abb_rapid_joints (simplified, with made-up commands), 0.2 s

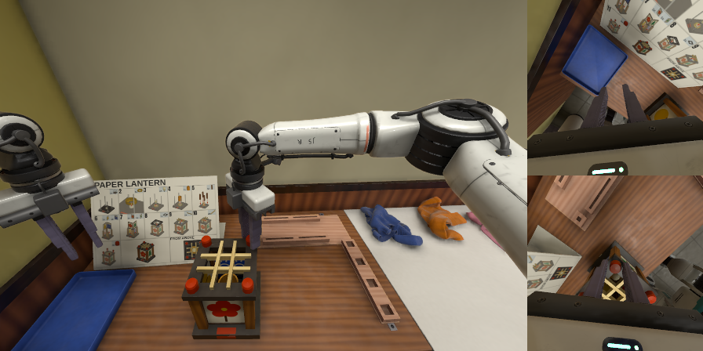R joints 108 22 -105 87 -73 82 -48, 492 -84 996, 0 0 -100, -94 -34 0, 32. L joints 106 42 -100 78 -79 93 -112, 540 280 1026, -1 0 -100, 55 -84 0, 32. Torso joints 380. Base. Camera 157 -25 1374, 83 -23 -50, -27 -96 0
T_ROB_R: MoveAbsJ [107.5,21.7,-105.5,86.6,-73.0,82.4,-48.1], v10, fine, tool0;
T_ROB_R: g_MoveTo 32.0;
T_ROB_L: MoveAbsJ [105.5,42.3,-100.1,77.8,-78.7,93.1,-111.8], v10, fine, tool0;
T_ROB_L: g_MoveTo 32.2;
Set_torso [379.9];
Set_base [0.0,0.0,0.0];

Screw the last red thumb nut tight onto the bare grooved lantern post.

T_ROB_R: MoveAbsJ [105.9,22.0,-103.0,86.4,-74.6,84.2,-74.7], v50, fine, tool0;
T_ROB_L: MoveAbsJ [105.6,42.2,-100.1,77.7,-78.6,93.2,-111.8], v10, fine, tool0;
T_ROB_L: g_MoveTo 31.8;
Set_base [0.2,0.1,0.0];
